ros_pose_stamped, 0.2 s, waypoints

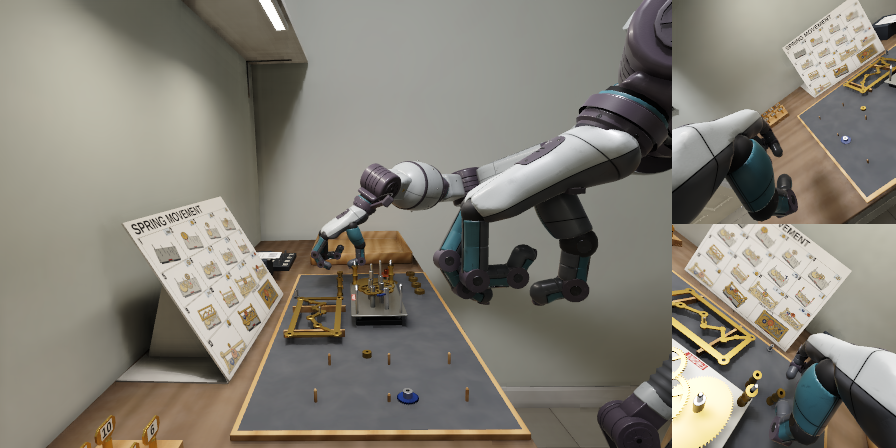R 817 -196 64, 0 0 -100, 99 10 0, 24, tips 24 27 133, 25 89 135, 9 55 93. L 637 473 211, 0 0 -100, -100 8 1, 19, tips 24 -31 133, 25 -85 135, 9 -55 93. Base. Camera 794 851 357, 3 -99 -16, -100 -2 -3
right_pose: {position: {x: 0.8173, y: -0.1962, z: 0.0641}, orientation: {x: 0.669, y: 0.743, z: -0.001, w: 0.002}}
right_gripper: {position: 0.0239}
right_thumb: {thumb_x: 0.0241, thumb_y: 0.0275, thumb_z: 0.1332}
right_index: {index_x: 0.0248, index_y: 0.0891, index_z: 0.1349}
right_middle: {middle_x: 0.0088, middle_y: 0.0546, middle_z: 0.0930}
left_pose: {position: {x: 0.6374, y: 0.4729, z: 0.2109}, orientation: {x: 0.677, y: -0.736, z: -0.002, w: 0.001}}
left_gripper: {position: 0.0186}
left_thumb: {thumb_x: 0.0240, thumb_y: -0.0311, thumb_z: 0.1331}
left_index: {index_x: 0.0253, index_y: -0.0855, index_z: 0.1349}
left_middle: {middle_x: 0.0089, middle_y: -0.0547, middle_z: 0.0925}
base: {forward: 0.0000, left: 0.0000, turn_left: 0.000}

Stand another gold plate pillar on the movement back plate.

right_pose: {position: {x: 0.8173, y: -0.1963, z: 0.0626}, orientation: {x: 0.673, y: 0.740, z: -0.002, w: 0.003}}
right_gripper: {position: 0.0234}
right_thumb: {thumb_x: 0.0241, thumb_y: 0.0289, thumb_z: 0.1332}
right_index: {index_x: 0.0248, index_y: 0.0876, index_z: 0.1349}
right_middle: {middle_x: 0.0089, middle_y: 0.0546, middle_z: 0.0923}
left_pose: {position: {x: 0.6377, y: 0.4731, z: 0.2108}, orientation: {x: 0.677, y: -0.736, z: -0.003, w: 0.001}}
left_gripper: {position: 0.0188}
left_thumb: {thumb_x: 0.0238, thumb_y: -0.0305, thumb_z: 0.1333}
left_index: {index_x: 0.0258, index_y: -0.0849, index_z: 0.1347}
left_middle: {middle_x: 0.0089, middle_y: -0.0545, middle_z: 0.0921}
base: {forward: -0.0001, left: 0.0002, turn_left: 0.000}
